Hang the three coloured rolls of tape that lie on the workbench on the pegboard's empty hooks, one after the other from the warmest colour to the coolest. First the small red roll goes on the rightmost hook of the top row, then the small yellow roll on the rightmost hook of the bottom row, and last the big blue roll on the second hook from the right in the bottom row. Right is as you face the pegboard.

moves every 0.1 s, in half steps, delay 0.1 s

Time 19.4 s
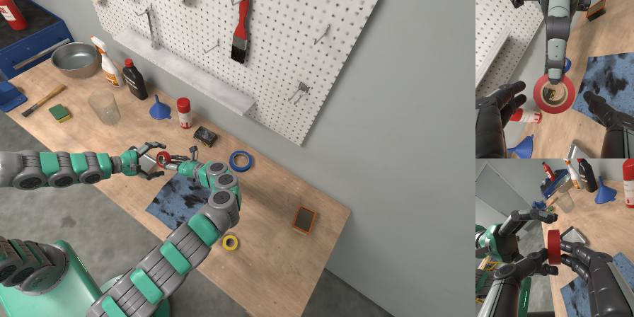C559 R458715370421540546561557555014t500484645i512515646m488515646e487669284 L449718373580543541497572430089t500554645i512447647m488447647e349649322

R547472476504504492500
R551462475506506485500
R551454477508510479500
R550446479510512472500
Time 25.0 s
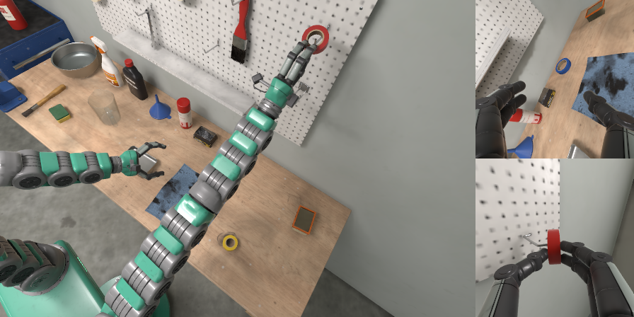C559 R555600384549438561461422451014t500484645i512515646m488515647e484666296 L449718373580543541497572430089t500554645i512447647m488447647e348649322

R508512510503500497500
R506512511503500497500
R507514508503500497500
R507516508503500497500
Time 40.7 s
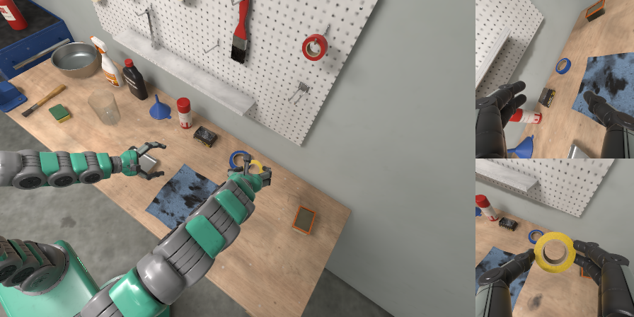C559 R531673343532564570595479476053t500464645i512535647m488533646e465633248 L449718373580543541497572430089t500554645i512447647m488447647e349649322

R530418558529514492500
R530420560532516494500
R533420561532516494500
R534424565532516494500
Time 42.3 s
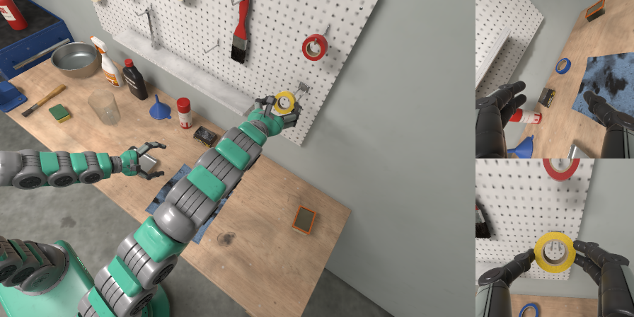C559 R548637375555522581583491446053t500464645i512535647m488533646e471642273 L449718373580543541497572430089t500554645i512447647m488447647e348649322

R526540535
R526538534500502500500
R521526527
R518518522
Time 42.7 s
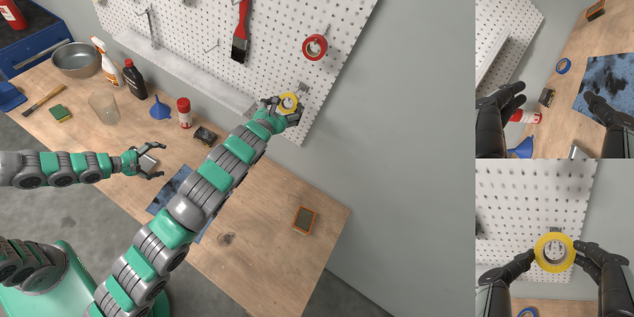C559 R553644382556522580583491445053t500464645i512535647m488533646e476648280 L449718373580543541497572430089t500554645i512447647m488447647e348649322

R516516518
R514514516
R511510515
R511508513504500499500
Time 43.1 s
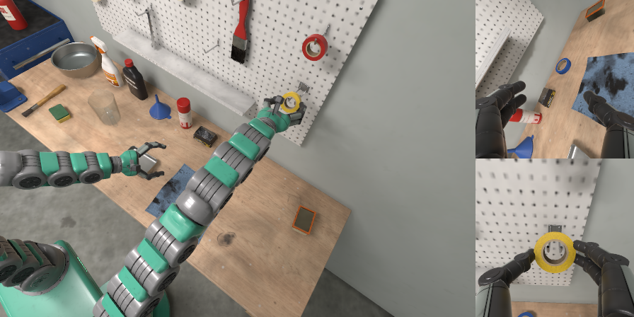C559 R557648386556522580583491444053t500464645i512535647m488533646e480653284 L449718373580543541497572430089t500554645i512447647m488447647e348649322

R511508513505500496500
R509512516507500496500
R509514516510500492500
R508514512512500492500
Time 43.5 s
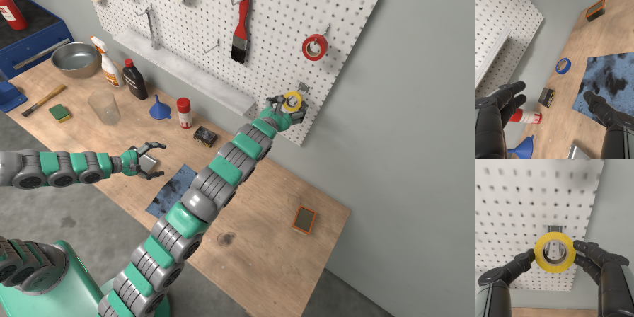C559 R559649389556520580582491444053t500464645i512535647m488533646e482656287 L449718373580543541497572430089t500554645i512447647m488447647e348649322

R508516510512500492500
R508510510512500492500
R507510508508500493500
R504506505505502496500
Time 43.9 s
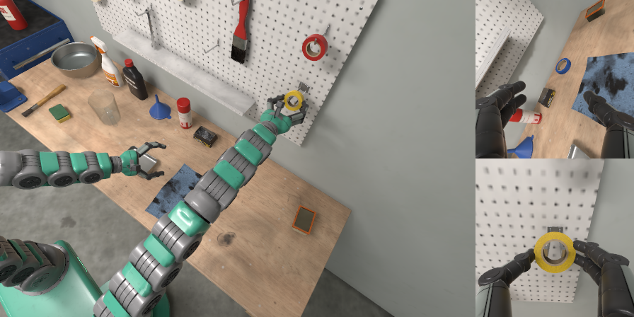C559 R561652392557508582582491444053t500464645i512535647m488533646e482658287 L449718373580543541497572430089t500554645i512447647m488447647e348649322

R501500502503502497500
hold
hold
Rt500510499i500491499m500492499
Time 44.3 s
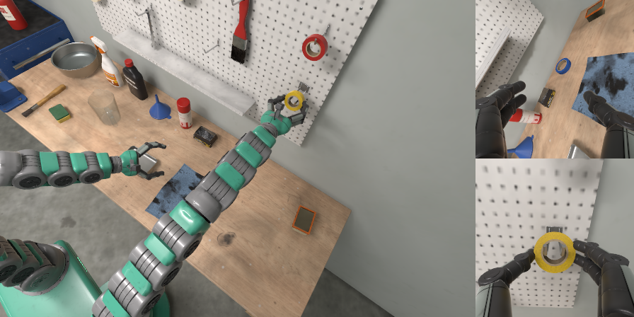C559 R562653393558505581581491443053t500464645i512535647m488533646e481659288 L449718373580543541497572430089t500554645i512447647m488447647e348649322

Rt500503500i500497500m500497500
Rt500499500i500501500m500501500
Rt500499500i500501500
Rt500499500i500502500m500502500
Rt500498500i500502500m500503500
Rt500495500i500506500m500507500
Rt500491500i500508500m500509500
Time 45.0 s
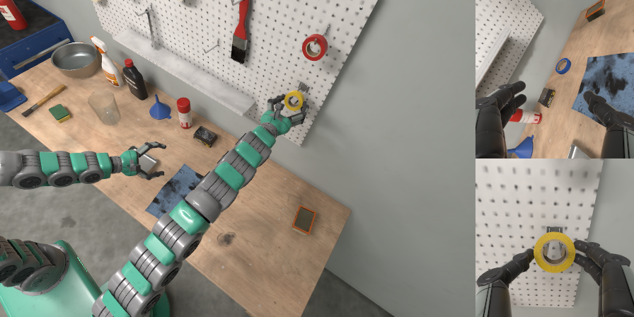C559 R561653393558505581581490443057t500461646i512537647m488535647e481659288 L449718373580543541497572430089t500554645i512447647m488447647e348649322

Rt500493500m500508500
Rt500497500
hold
hold
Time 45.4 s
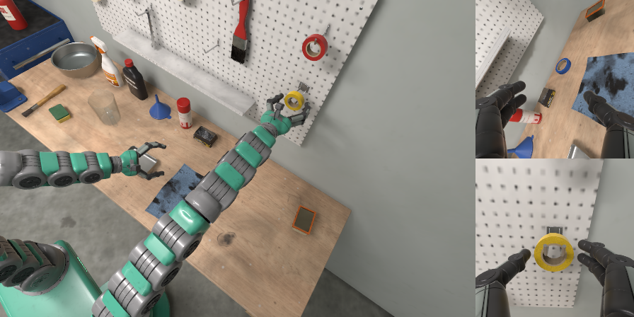C559 R561653393558505581581491443074t500454646i512544647m488544647e481659288 L449718373580543541497572430089t500554645i512447647m488447647e348649322

R493500492 L508502504496498501500t500501500i500499500m500499500
R485500480 L518506509493496504500t500507500i500493500m500493500
R473500463497498503500 L531510517487490506500t500512500i500488500m500488500
R465500446495498504500 L544514523480486511500t500515501i500483500m500483500
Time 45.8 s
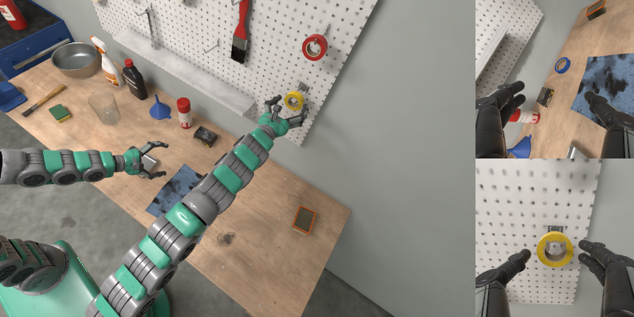C559 R559653390558505582582491443074t500454646i512545647m488545647e479657286 L452719374579546541497569428096t500557646i512444647m488444647e351648323

R453502434492498507500 L556518528475482513500t500514501i500489501m500489501
R446500425489498510500 L566516533475480513500t500510500i500490500m500490500
R444502420487498511500 L571522531473478513500t500506499
R446506421484498509500 L573520530473476513500
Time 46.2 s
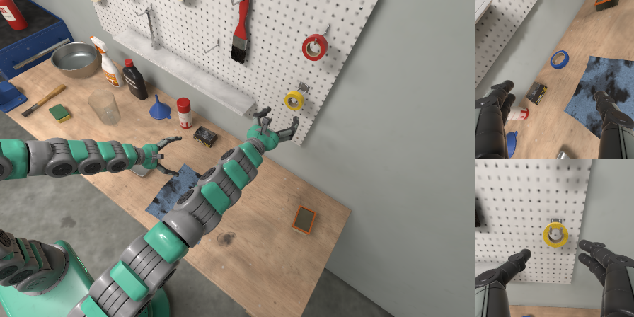C559 R549653375556512582583492445074t500454646i512545647m488545647e471646271 L464723381569561539501554416126t500573646i512428647m488428647e368646327

R451502428486498509500 L574524532473476513500
R461504439488498508500 L576526534474476511500
R473504456 L578530533475474508500
R484502472495500504500 L582536532475472508500
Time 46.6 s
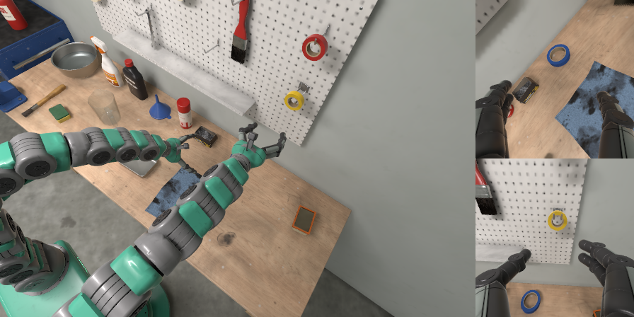C559 R539654363554519582584492446074t500454646i512545647m488545647e461638257 L477728388558573536510537408126t500575645i512426647m488426647e390647331

R493498485 L584540531475474506500
L585542533476474504500
R502500499498500501500 L585548533480476502500
L586552531481476500500
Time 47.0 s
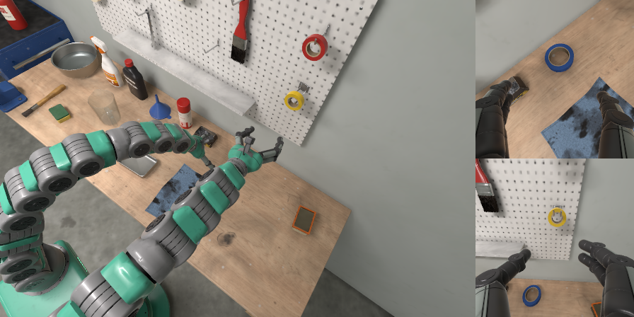C559 R537654359554522581584492446074t500454646i512545647m488545647e458636254 L497738395546584530529518406126t500575645i512426647m488426647e414657339

R500500500 L586558531482478497500
L582562532485480494500
L575560528487484494500
L564556523491488492500
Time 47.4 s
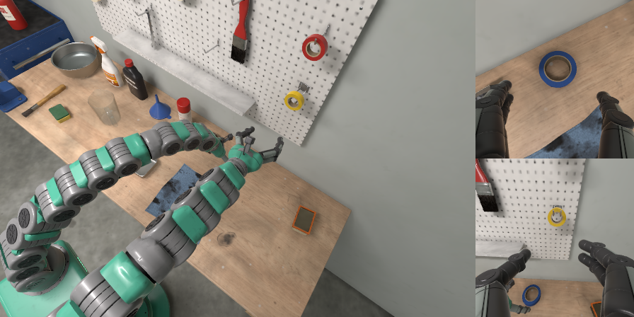C559 R537654359554522581584492446074t500454646i512545647m488545647e458636254 L515750402542587525543506410126t500575645i512426647m488426647e432674348

L546548518494490494500
L532532513496494495500
L517518507
hold
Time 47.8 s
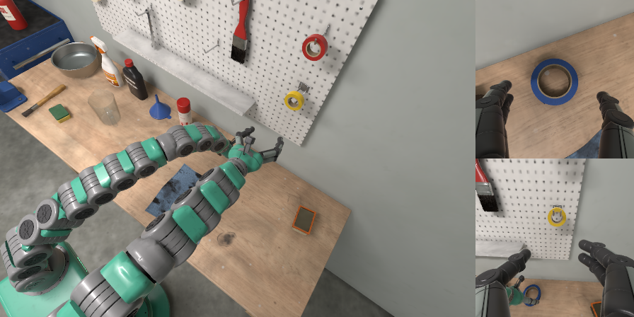C559 R537654359554522581584492446074t500454646i512545647m488545647e458636254 L524758405543587523548500412126t500575645i512426647m488426647e441688355

hold
hold
L503508501t500499501
L508516504500498500500t500495502i500504501m500504501
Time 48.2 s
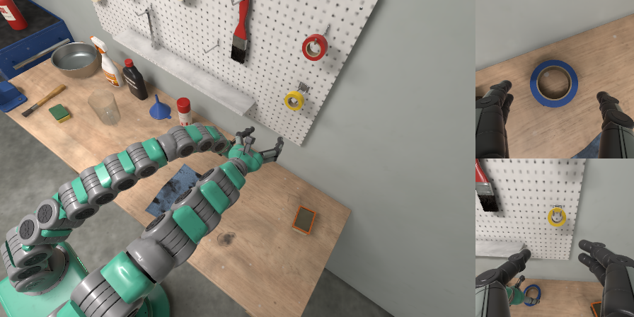C559 R537654359554522581584492446074t500454646i512545647m488545647e458636254 L524759405543587524548500412126t500575645i512426647m488426647e442688355

L513530508t500497500i500502500m500502500
L516540510t500496501i500503501m500503501
L518548511t500492503i500506502m500506502
L518546511t500500499i500500499m500499500
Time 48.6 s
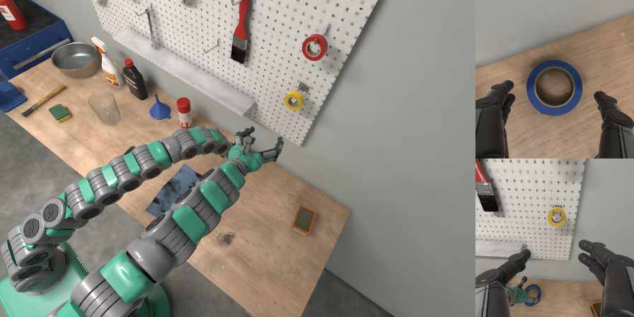C559 R537654359554522581584492446074t500454646i512545647m488545647e458636254 L527766407543587524549500413125t500571646i512429647m488429648e444694356

L515540508t500497501i500503501m500502501
L513532506t500494501i500504501m500504501
L509518503t500504498i500497499m500498498
L505510503m500497498
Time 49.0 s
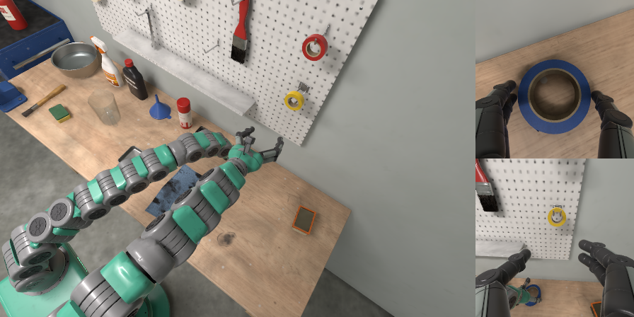C559 R537654359554522581584492446074t500454646i512545647m488545647e458636254 L530774409543587524549500413116t500566648i512433649m488433649e448703358

hold
Lt500503499
hold
hold
Lt500494500i500504500m500504500
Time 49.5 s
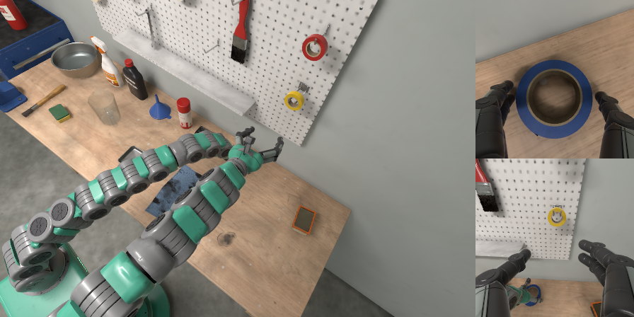C559 R537654359554522581584492446074t500454646i512545647m488545647e458636254 L531774409543587524549500413122t500570646i512431647m488431647e448704359

hold
Li500504500m500504500
Lt500497500i500504500m500504500
Lt500497500i500504500m500504500
Li500504500m500504500
Lt500498500i500503500m500504500
Lt500498500i500503500m500504500
Lt500497500i500503500
Lt500502500i500503500m500498500
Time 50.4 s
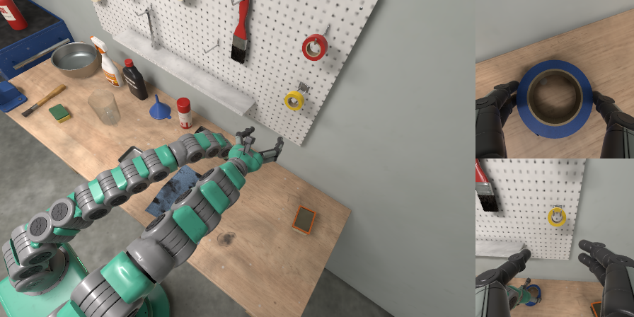C559 R537654359554522581584492446074t500454646i512545647m488545647e458636254 L531774409543587524549500413108t500564645i512439647m488438647e448704359

Lt500502500i500503500m500498500
Li500504500
hold
Li500504500
Lt500491501m500505501
Lt500483502i500508501m500510502
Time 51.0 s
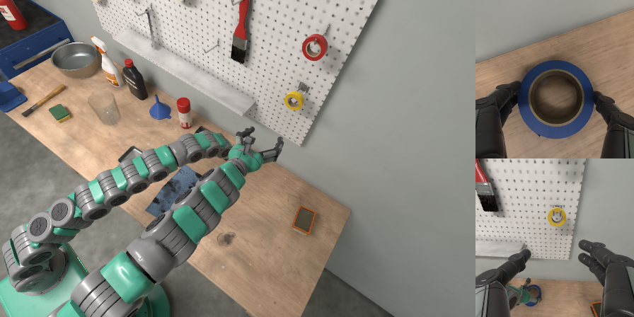C559 R537654359554522581584492446074t500454646i512545647m488545647e458636254 L531774409543587524549500413109t500566645i512442647m488437647e448704359

Lt500477502i500513501m500515502
Lt500480502i500516502
L500496500t500481501i500518501m500514501
L497490499
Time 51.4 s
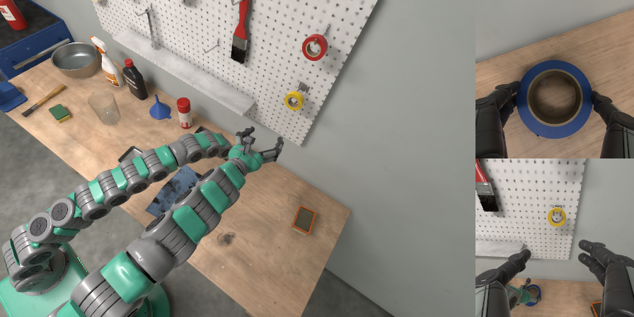C559 R537654359554522581584492446074t500454646i512545647m488545647e458636254 L531774409543587524549500413104t500561646i512442647m488439647e448704359

L492476496502500499500i500517501
L488460496
L482440496503500497500
L473428494504500494500
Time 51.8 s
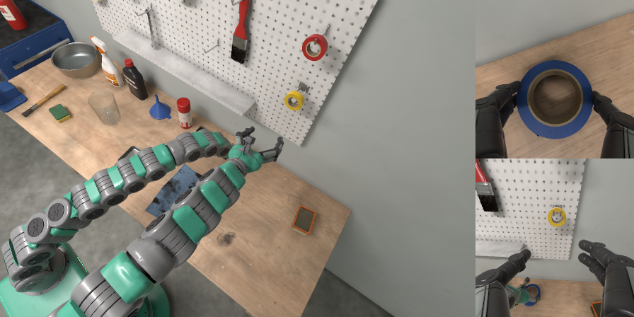C559 R537654359554522581584492446074t500454646i512545647m488545647e458636254 L530769409544586525549500413104t500562646i512442647m488440647e446699357

L465414495508500493500
L461404498511498490500
L458402499513498487500
L454404502514498485500
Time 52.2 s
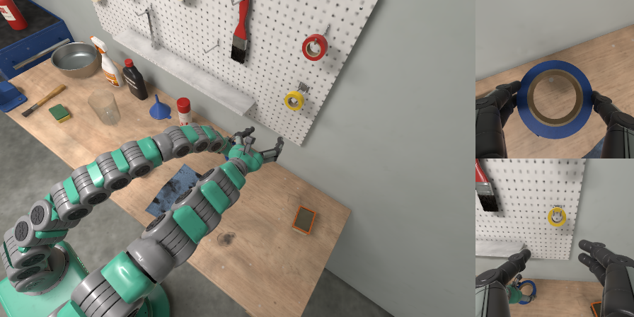C559 R537654359554522581584492446074t500454646i512545647m488545647e458636254 L523751408549582530549503413104t500562646i512442647m488440647e437681352

L453402503516498484500
L451402506518498484500
L451406506519498481500
L449408506518496479500
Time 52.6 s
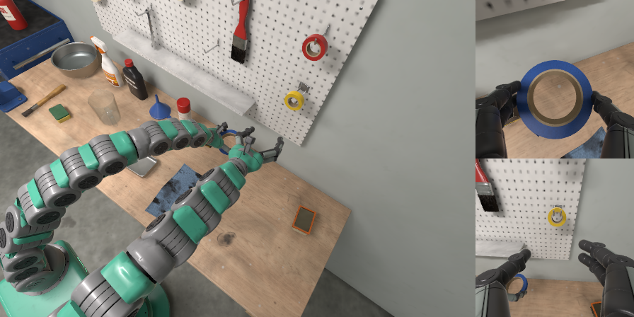C559 R537654359554522581584492446074t500454646i512545647m488545647e458636254 L513730408558571540551507414104t500562646i512442647m488440647e423665344

L449406506520496479500
L449410506522496478500
L449408504522494476500
L449408506523494475500
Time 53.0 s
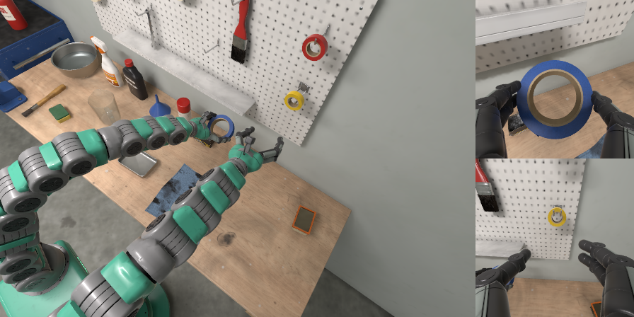C559 R537654359554522581584492446074t500454646i512545647m488545647e458636254 L502710410567553552555511417104t500562646i512442647m488440647e408653337

L449412506523494475500
L450410508523494473500
L451414510523492473500
L453412511525492473500e468488468
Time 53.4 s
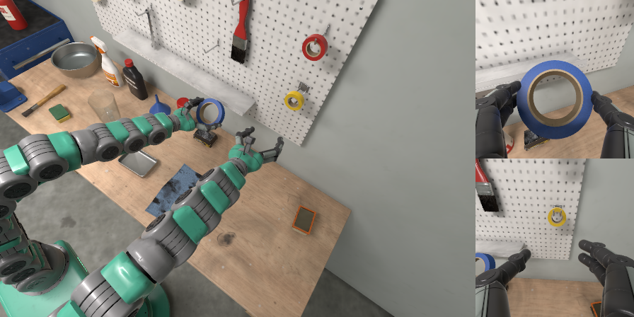C559 R537654359554522581584492446074t500454646i512545647m488545647e458636254 L491690411573529562561514422104t500562646i512442647m488440647e395647330

L451412512525492475500
L454412515525492475500
L458414520525492473500
L461414523525492473500
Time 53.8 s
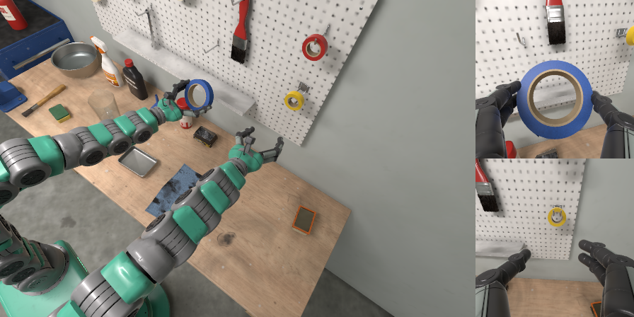C559 R537654359554522581584492446074t500454646i512545647m488545647e458636254 L481670414572503569568515428104t500562646i512442647m488440647e389645325

L468418530523490475500
L477428533520492479500
L489448531517494482500
L498468526513496487500e522512516
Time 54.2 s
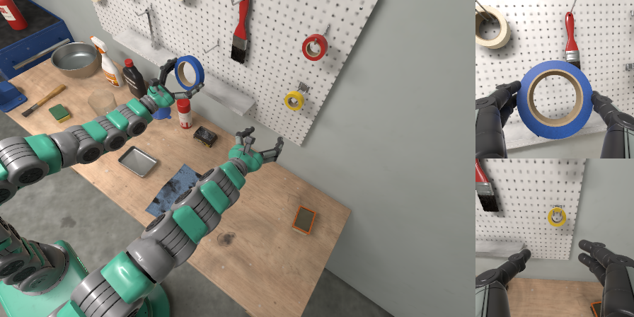C559 R537654359554522581584492446074t500454646i512545647m488545647e458636254 L474652420567479572575514435104t500562646i512442647m488440647e387645326

L501486516506496492500e520510508
L503496508e509506503
L503500501e504502501
Le503502501
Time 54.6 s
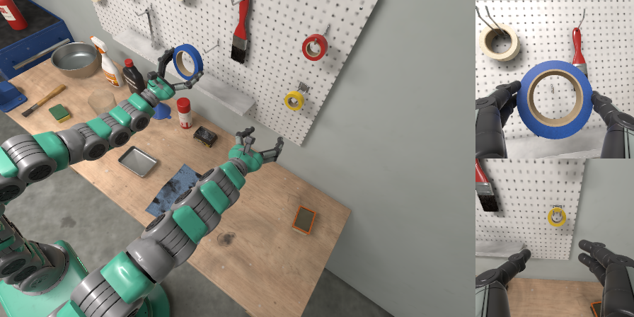C559 R537654359554522581584492446074t500454646i512545647m488545647e458636254 L473647424563471572577513438104t500562646i512442647m488440647e390647329

hold
L504502505502500499500
L508504512501500497500
L518508522501500496500
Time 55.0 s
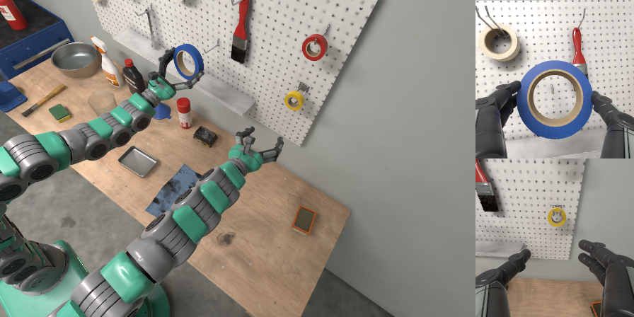C559 R537654359554522581584492446074t500454646i512545647m488545647e458636254 L474648425563470572577513438104t500562646i512442647m488440647e390647329

L525512532504500492500
L530514541505500490500
L532514544503500491500
L530514541502500493500
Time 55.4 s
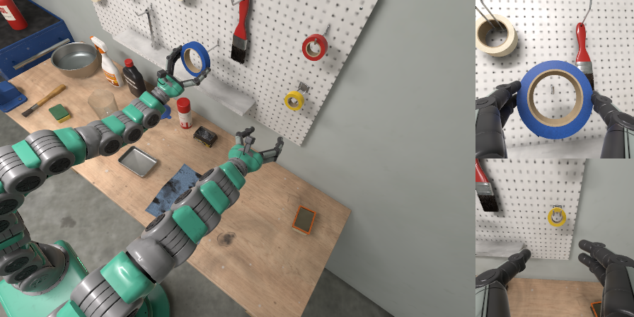C559 R537654359554522581584492446074t500454646i512545647m488545647e458636254 L480650432561466571578510438104t500562646i512442647m488440647e396652337

L526508535503500495500
L525508532503500497500
L523510530
L519510525503500497500
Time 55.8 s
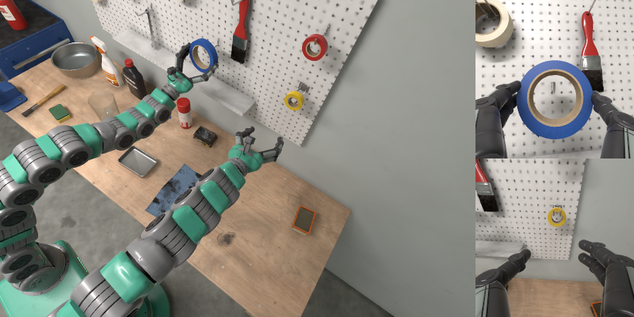C559 R537654359554522581584492446074t500454646i512545647m488545647e458636254 L486653440560463571578508438104t500562646i512442647m488440647e402658346

L515516520
L512526517503500497500
L509528514503500497500
L508526510
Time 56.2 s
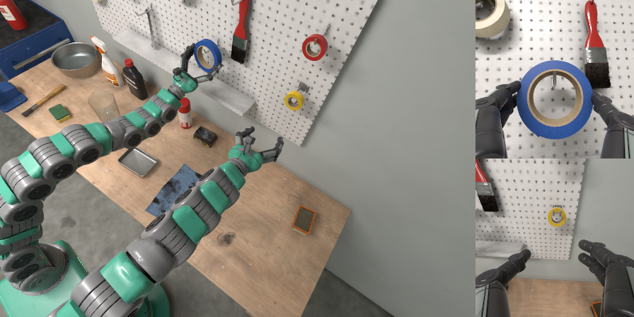C559 R537654359554522581584492446074t500454646i512545647m488545647e458636254 L489657445559461570578508438104t500562646i512442647m488440647e406663351

L506520506502500499500
L504512505
hold
hold
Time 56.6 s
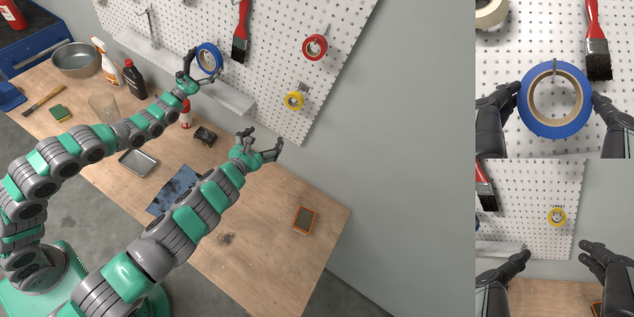C559 R537654359554522581584492446074t500454646i512545647m488545647e458636254 L490660446559460570578508438104t500562646i512442647m488440647e408667354

hold
Lt500490501i500509501m500507501
Lt500499500i500500501m500500501
Lt500501500i500499500m500499500
Lt500501500i500498500m500498500
Lt500502500i500498500m500498500
Lt500502500i500497500m500497500
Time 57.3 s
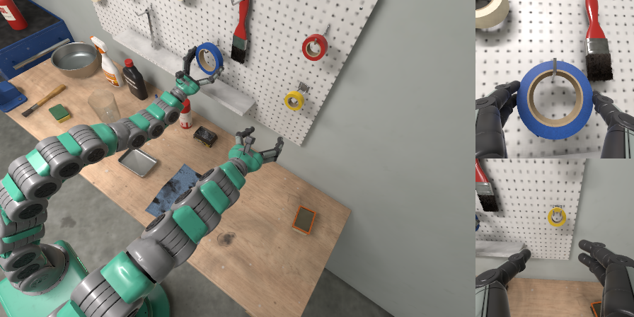C559 R537654359554522581584492446074t500454646i512545647m488545647e458636254 L490660446559460570578508438108t500564645i512440647m488438647e408667354

Lt500508500i500491500m500492500
Li500491500
Lt500505500
hold
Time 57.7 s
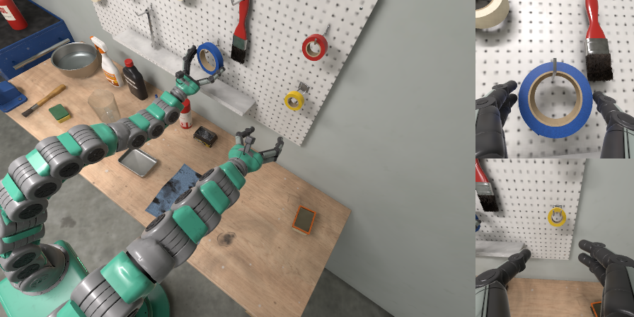C559 R537654359554522581584492446074t500454646i512545647m488545647e458636254 L490660446559460570578508438122t500570645i512432647m488431647e408667354

hold
hold
L496500495
L492500488
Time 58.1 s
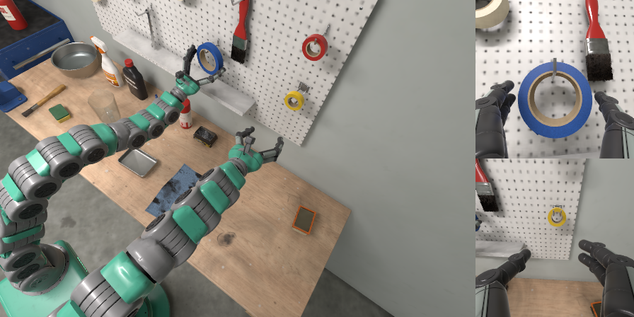C559 R537654359554522581584492446074t500454646i512545647m488545647e458636254 L490660446559460570578508438125t500572645i512430647m488430647e408667354

L484500476m500500499e493488473
L472498461
L462496447496500501500
L455498439493500504500
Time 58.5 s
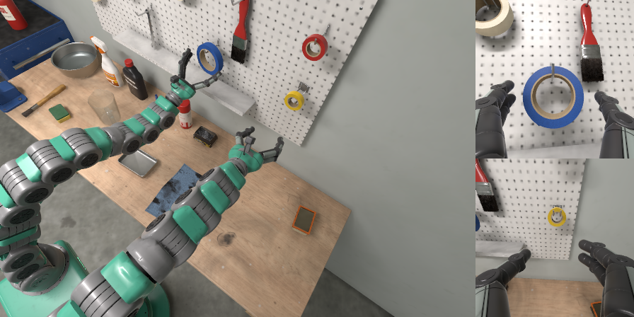C559 R537654359554522581584492446074t500454646i512545647m488545647e458636254 L485660439559460570578508438125t500572645i512430647m488430647e406664348

L453494434493502504500
L451494430493502504500
L453496435494502506500
L458494444494502506500
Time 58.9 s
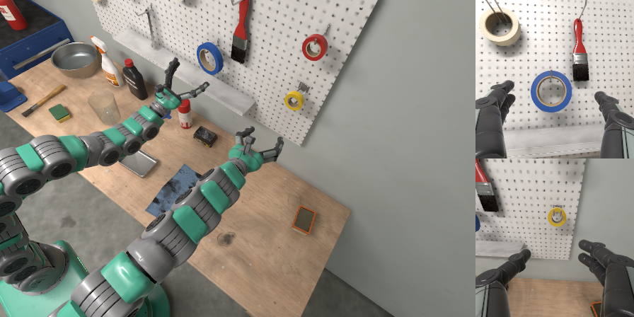C559 R537654359554522581584492446074t500454646i512545647m488545647e458636254 L475660425561465571577507437125t500572645i512430647m488430646e396656335

L467496456e467476452
L479496469
L488498483498500501500
hold
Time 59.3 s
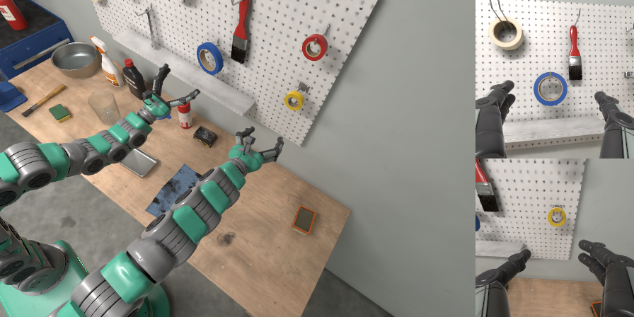C559 R537654359554522581584492446074t500454646i512545647m488545647e458636254 L469659416563468571577508436125t500572645i512430647m488430646e389651326

hold
hold
hold
hold
